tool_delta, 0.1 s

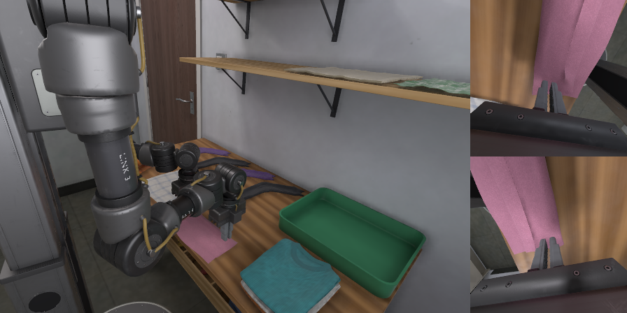R 0 550 610, -1 100 -1, 73 1 69, 7. L -137 549 740, -1 100 -1, -72 -1 -69, 6. Base. Camera 585, 2 41 91, 100 -5 0

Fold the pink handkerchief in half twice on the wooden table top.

R503508503500500500502 L500489503500500500502 B500500500
